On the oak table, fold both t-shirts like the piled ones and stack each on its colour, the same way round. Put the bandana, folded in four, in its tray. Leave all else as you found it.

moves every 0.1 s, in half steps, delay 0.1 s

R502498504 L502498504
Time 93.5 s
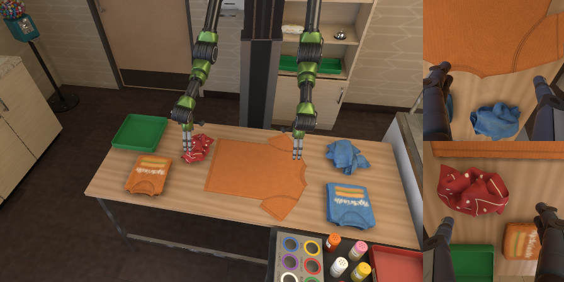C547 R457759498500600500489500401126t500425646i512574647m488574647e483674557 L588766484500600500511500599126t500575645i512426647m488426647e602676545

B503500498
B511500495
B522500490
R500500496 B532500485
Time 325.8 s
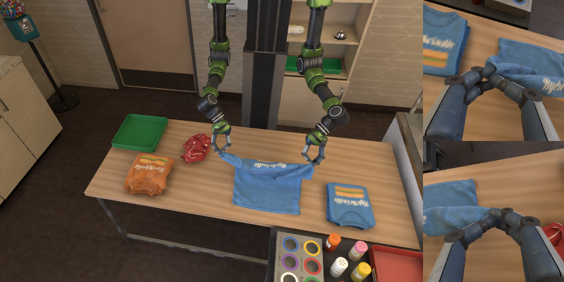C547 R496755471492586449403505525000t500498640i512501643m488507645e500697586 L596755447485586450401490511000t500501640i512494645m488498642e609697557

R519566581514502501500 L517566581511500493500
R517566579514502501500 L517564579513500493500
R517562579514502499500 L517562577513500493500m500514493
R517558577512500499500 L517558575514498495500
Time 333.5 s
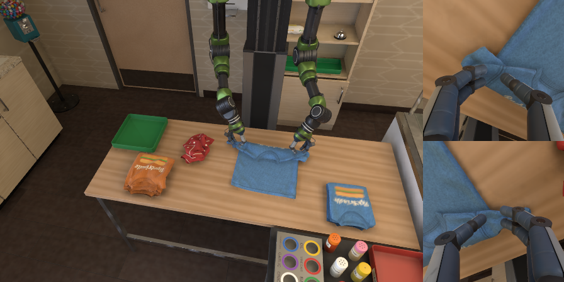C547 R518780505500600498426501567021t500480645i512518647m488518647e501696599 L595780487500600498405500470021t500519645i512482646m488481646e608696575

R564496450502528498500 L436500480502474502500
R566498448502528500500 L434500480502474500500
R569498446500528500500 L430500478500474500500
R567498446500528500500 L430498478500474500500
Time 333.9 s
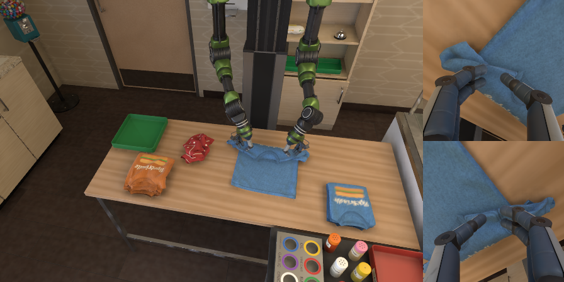C547 R527780497500600500437500577021t500480645i512518647m488518647e501697591 L585780484500600500410500457021t500519645i512482646m488481646e609696573

R551496461500520498500 L446498485
R530496479 L469498493
hold
R504498500
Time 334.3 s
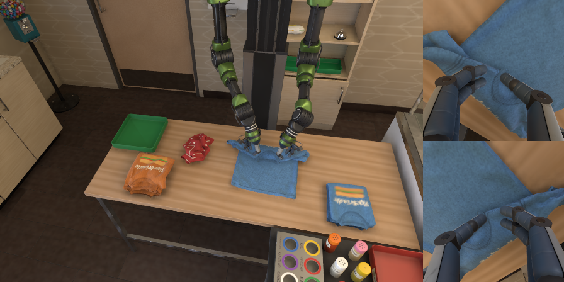C547 R536780490500600500446500584021t500480645i512518647m488518647e503697583 L576780480501600500415501448021t500519645i512482646m488481646e610697569

hold
hold
R502500502500484500500 L500498502500496500500
R502500504500468500500
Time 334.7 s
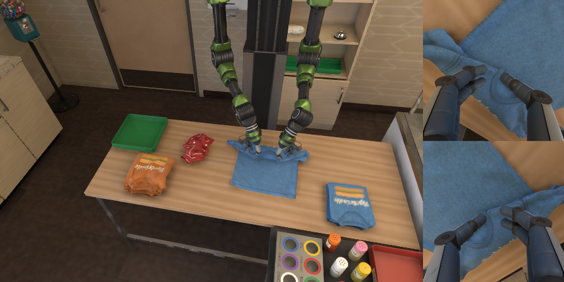C547 R536780490501600500447500585021t500480645i512518647m488518647e503697583 L575780480500600500415500447021t500519645i512482646m488481646e610697569

R505500506498456500500 L500498504500494500500
R505498508498450500500 L501500506500494500500
R505498508498450500500 L501500508500494500500
R505498506498450500500 L501500508500494500500
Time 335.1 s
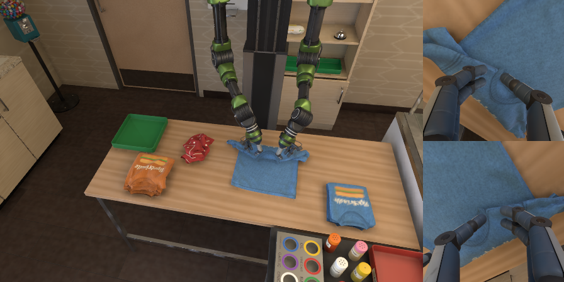C547 R537780490500600500431500573021t500480645i512518647m488518647e503697582 L575780481500600500416500445021t500519645i512482646m488481646e610697570

R505500506500450500500 L501500508500494500500
R507500505500452500500 L501500506500494500500
R505500506500452500500 L501500506500494500500
R505500506500454502500
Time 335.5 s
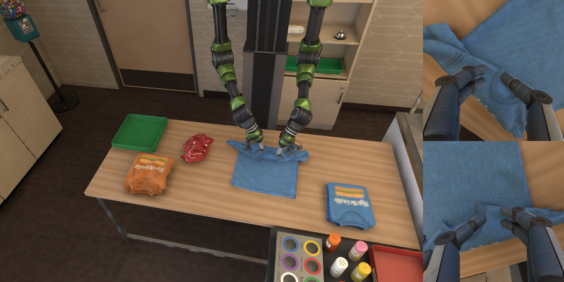C547 R537780491500600499414500552021t500480645i512518647m488518647e503696580 L576780482500600500418500442021t500519645i512482646m488481646e610697571

R505498506500454502500 L501500506500496500500
R505498506500456500500 L501498506500494498500
R505498506500456500500 L501500506
R505500506500458500500 L501500506500494500500
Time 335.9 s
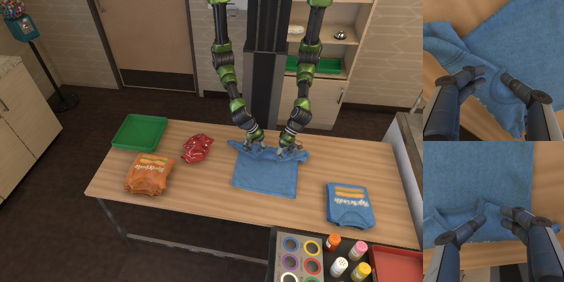C547 R538780491499600499404500529021t500480645i512518647m488518647e504696577 L576780482501600500420501440021t500519645i512482646m488481646e611696572

R505500506500458500500
R504500504500460500500 L501500506500496500500
R503502506500460502500 L500500504500496500500
R503500506500462502500 L501500506502496500500
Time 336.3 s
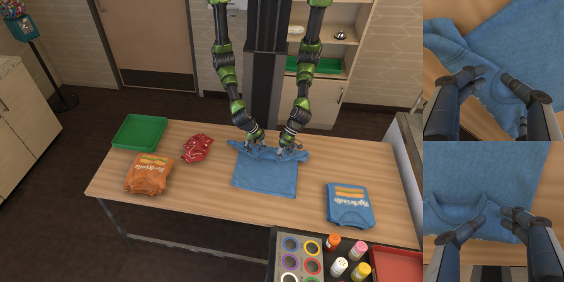C547 R539781492500600499400500503021t500480645i512518647m488518647e505695573 L576781483501600500422501438021t500519645i512482646m488481646e611696572

R503500506500462502500 L501500506502496500500
R503500506500464500500 L501500506500496498500
R505500506500466500500 L500500504500496498500
R504500504500466500500 L500500504500496500500
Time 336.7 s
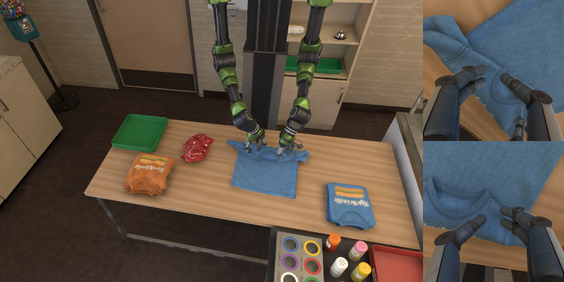C547 R539781493499600498402499483021t500480645i512518647m488518647e505695570 L576781483501600501423502436021t500519645i512482646m488481646e611696573

R504502504500468502500 L500500504500496500500
R502502504500468502500 L500502504500496500500
R503502506500470500500 L500502504500496500500
R502500504500470500500 L501502506500496500500
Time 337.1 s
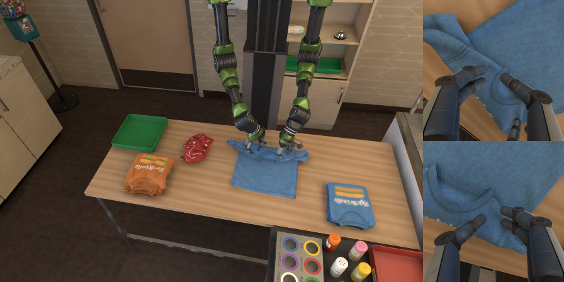C547 R540781493499600498406498465021t500480645i512518647m488518647e506694566 L576781484501600501425502434021t500519645i512482646m488481646e611696573

R502500504500472500500 L501502506500496500500
R503502506500474502500
R503502506500474502500 L498502504
R502500504500476500500 L498502504500498500500
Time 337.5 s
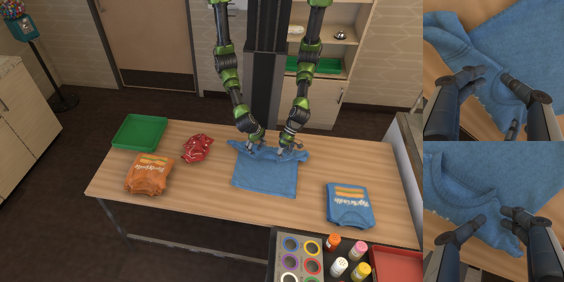C547 R540781494499600498412498453021t500480645i512518647m488518647e507693565 L576781484501600501426502433021t500519645i512482646m488481646e611696573

R502502504500478500500 L498502504500496500500
R502502504502478500500
R502502504500480502500 L500502504
R502502504500480502500 L500502504500498498500
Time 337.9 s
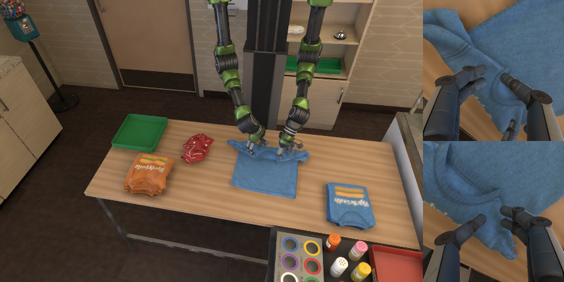C547 R541782494499600498419498441021t500480645i512518647m488518647e508692562 L576782484501600502427502432021t500519645i512482646m488481646e611696574

R500502502500482500500 L500502504
R500502502500484500500 L500502504500498500500
R500502504500486500500 L500502504500498500500
R500502504500488500500
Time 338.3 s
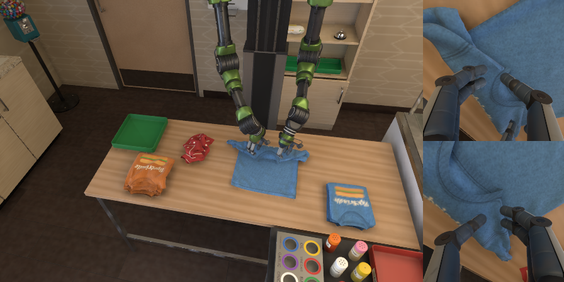C547 R541782494499600498425498434021t500480645i512518647m488518647e509692560 L576782485502600502427502431021t500519645i512482646m488481646e612696574

R502502504500488500500 L500502502
R500502502500490500500 L498502502
R500502502500490500500 L498502502500498500500
R500504502500492500500 L500504502
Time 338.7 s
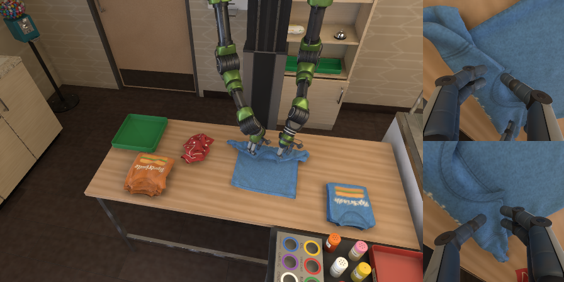C547 R541783494499600498430497429021t500480645i512518647m488518647e509692559 L576783485502600502428502431021t500519645i512482646m488481646e612696574

R500504502500494500500 L500504502
R500504502500496500500
L500502502
R500504504500498502500 L500504502
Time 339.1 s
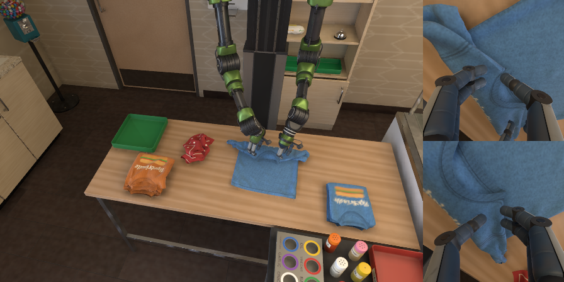C547 R541784494499600498432498426021t500480645i512518647m488518647e510691558 L576784485502600502429502430021t500519645i512482646m488481646e611696573

R500506504 L500506502
R500508502 L498508502
hold
hold
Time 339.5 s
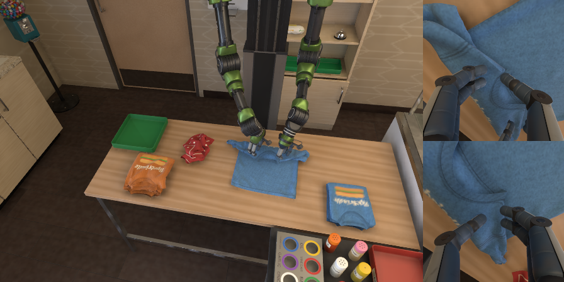C547 R541785494498600498433497426021t500480645i512518647m488518647e510691557 L576785485502600502429502430021t500519645i512482646m488481646e611696573

L500500502
hold
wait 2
R498504502 L500504502
R498510502 L500510502
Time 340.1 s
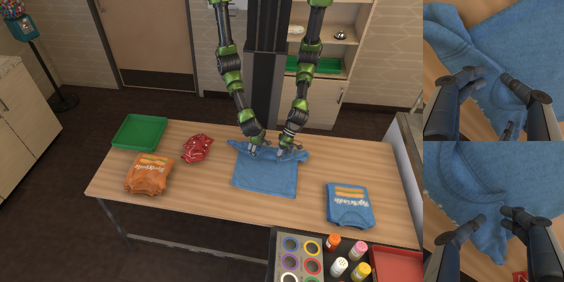C547 R541785494498600498433497426021t500480645i512518647m488518647e510691557 L576785485502600502429502430021t500519645i512482646m488481646e611696573

R500516502 L498514502
R500516502 L498516502
R500516502 L498516502
R500516502 L500518502
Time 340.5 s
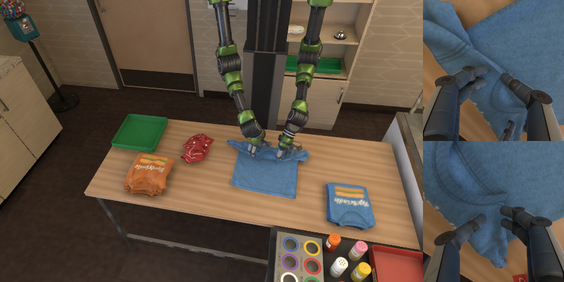C547 R541788494498600498433497426021t500480645i512518647m488518647e510690555 L576788485502600502429502430021t500519645i512482646m488481646e611696572

R500516502 L500516502
R500514502 L500514502
R500512502 L500512502
R500510502 L500510502
